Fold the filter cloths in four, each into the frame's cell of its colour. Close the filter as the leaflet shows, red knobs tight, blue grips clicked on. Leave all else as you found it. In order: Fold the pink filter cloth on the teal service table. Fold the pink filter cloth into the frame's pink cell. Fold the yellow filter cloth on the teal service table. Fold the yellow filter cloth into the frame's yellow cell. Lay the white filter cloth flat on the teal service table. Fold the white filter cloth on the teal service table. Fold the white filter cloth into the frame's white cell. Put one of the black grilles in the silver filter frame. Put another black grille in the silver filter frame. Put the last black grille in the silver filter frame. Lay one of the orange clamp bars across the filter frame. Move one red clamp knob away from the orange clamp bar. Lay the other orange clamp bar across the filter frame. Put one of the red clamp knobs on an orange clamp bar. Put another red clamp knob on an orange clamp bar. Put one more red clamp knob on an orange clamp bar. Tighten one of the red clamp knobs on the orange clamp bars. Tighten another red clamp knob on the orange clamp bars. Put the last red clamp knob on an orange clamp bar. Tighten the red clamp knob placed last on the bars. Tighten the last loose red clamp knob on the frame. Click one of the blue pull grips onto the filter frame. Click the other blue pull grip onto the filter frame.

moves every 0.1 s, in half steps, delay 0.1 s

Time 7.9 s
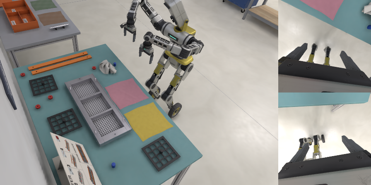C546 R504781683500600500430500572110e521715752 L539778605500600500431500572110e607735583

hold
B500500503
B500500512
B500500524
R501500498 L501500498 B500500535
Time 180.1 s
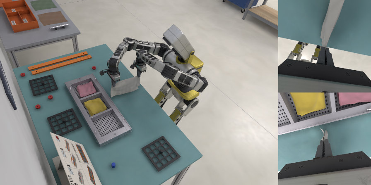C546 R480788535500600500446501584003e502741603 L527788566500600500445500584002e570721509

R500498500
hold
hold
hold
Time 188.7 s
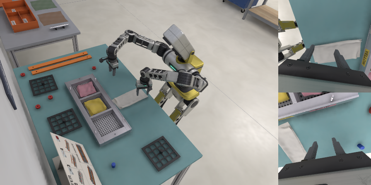C546 R475792574500600500445500583048e504746641 L533796525500600500404500472065e586714487

R507500553 L446500513500466500500
R506498550 L445500515500468500500e467512539
R506498537 L456500512499476502500e474508534
R506500523 L470500510499484502500e485506521
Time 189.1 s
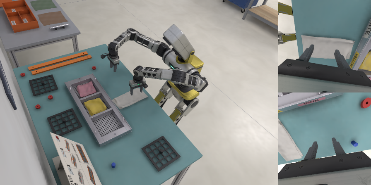C546 R476791585500600499445500583048e508748650 L521796527501600500414501450068e579716494

R504500511 L485500504e493504510
L495500502502498501500
L500500500
R500500500
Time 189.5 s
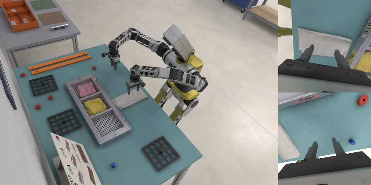C546 R476791588500600500445500583048e508748651 L518796528500600500416500445068e578717495

L500502500
L496514503
L493528505
L490540511
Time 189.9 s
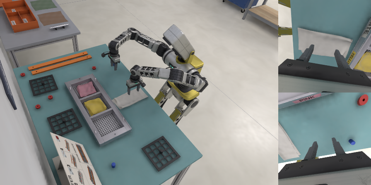C546 R476791588500600500445500583048e508748651 L518799529500600500416500445068e577719496

L489550513
L488554514
L489552513
L490540511
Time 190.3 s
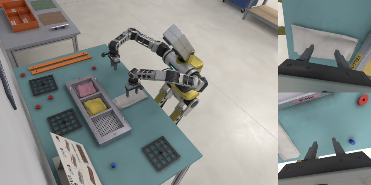C546 R476791588500600500445500583048e508748651 L516809531500600500416500446068e571725498

L493526505
L496516503e493516496
L500512500e496516491
L501512498e496512494
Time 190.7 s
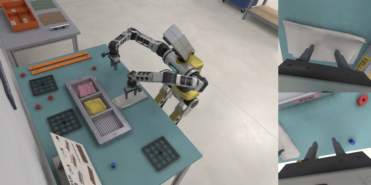C546 R476791588500600500445500583048e508748651 L514815533500600500416500446068e570729498

L500514500e496510498
L500516500
L500516500
L500512500
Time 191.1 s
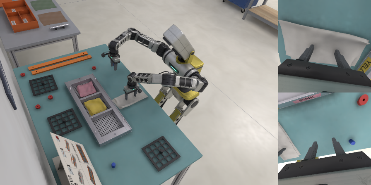C546 R476791588500600500445500583048e508748651 L514818532500600501416500445068e569731498

L500508500
L500508500
R500502500
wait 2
L500508500500500500490
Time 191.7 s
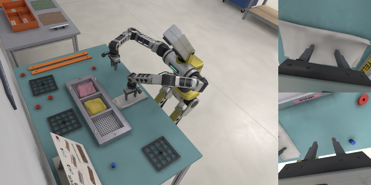C546 R477791588500600500445500583048e508748651 L514818532500600500416500445068e569731498

L500508500500500500490
hold
L502508501498500499503
L502508501498500499493
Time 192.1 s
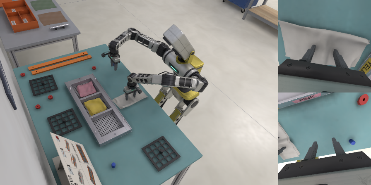C546 R477792588500600500445500583048e508748651 L514818533500600500416500445059e569731498

hold
hold
hold
L500508500500500500490
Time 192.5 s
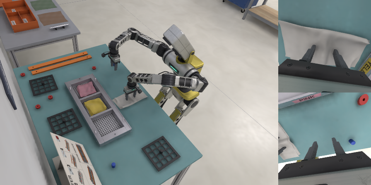C546 R477792588500600500445500583048e508748651 L514818533500600500416500445052e569731498

hold
L501508498500500500509
hold
hold
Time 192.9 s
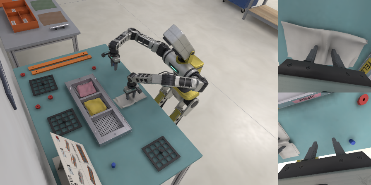C546 R477792588500600500445500583048e508748651 L514818533500600500416500445053e569731498

hold
L503508499500500500490
L503508499500500500490
hold
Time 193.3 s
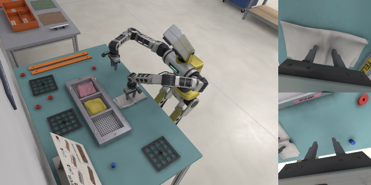C546 R477791588500600500445500583048e508748651 L514818533500600500416500445044e569731498

hold
L500508500500500500492
hold
hold
hold
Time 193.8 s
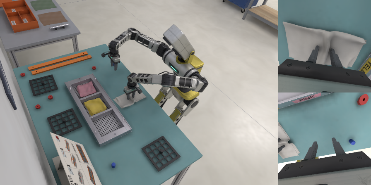C546 R477791588500600500445500583048e508748651 L514818533499600500416500445036e569731498

L501508498498500499492
hold
L501508498500500500491
hold
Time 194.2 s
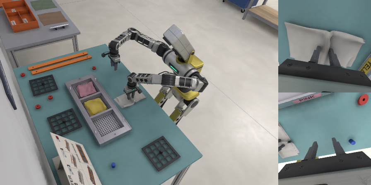C546 R477791588500600500445500583048e508748651 L514818533500600500416500445021e569731498

L501508498501500498492
hold
hold
L501508498500500500493
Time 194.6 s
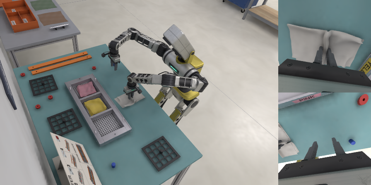C546 R477791588500600500445500583048e508748651 L514818533500600501416500445014e569731498

L501508498500500500493
L502508501
hold
L502508501498500499495
hold
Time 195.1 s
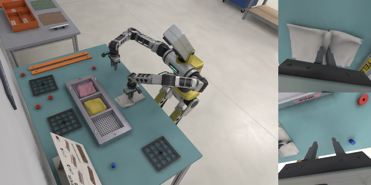C546 R477791588500600500445500583048e508748651 L514818533499600500417500445010e569731498

hold
hold
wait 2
L503496499
L503484499
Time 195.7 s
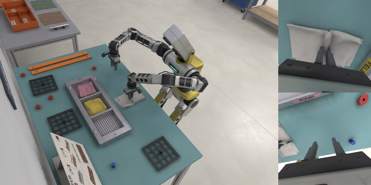C546 R477792588500600500445500583048e508748651 L514818533500600500416500445003e569731498

L501468498
L499458497
L499456497
L498458495
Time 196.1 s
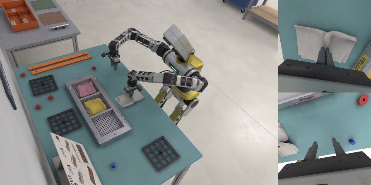C546 R477792588500600500445500583048e508748651 L514810532500600500416500445003e571727497

L499458493
L499458493
L499460493
L499462493
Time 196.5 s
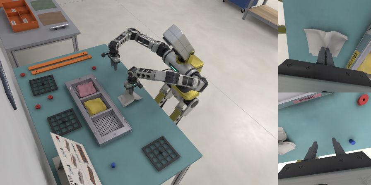C546 R477792588500600500445500583048e508748651 L514801531500600500416500445003e573723496

R500500500 L499462488499500502500
L498462486498500504500
L499464484498500504500
L498464481496500503500e514480498
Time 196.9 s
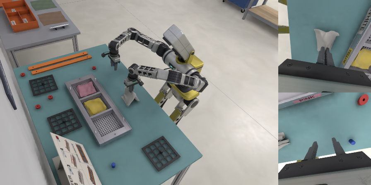C546 R477791588500600500445500583048e508748651 L514793528498600499417497445003e576720495

L497464479496500503500e516478499
L495464475497500505500
L494466472497500505500
L495466470
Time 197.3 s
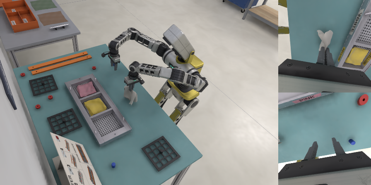C546 R477791588500600500445500583048e508748651 L513785522494600497417493445003e580716494

L496468469496500503500
L496470469496500504500
L497476474
L499484484499500502500
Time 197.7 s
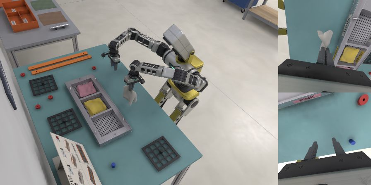C546 R477791588500600500445500583048e508748651 L512779516492600494417490445003e582714492

L499492493
L499498497
hold
hold
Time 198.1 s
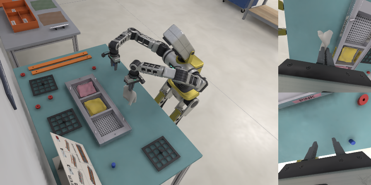C546 R477792588500600500445500583048e508748651 L512778515492599494417490445003e583714491

hold
hold
hold
hold
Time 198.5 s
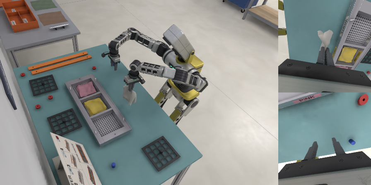C546 R477792588500600500445500583048e508748651 L512778515492599494417490445003e583714491

L501502503
hold
L500500500
hold
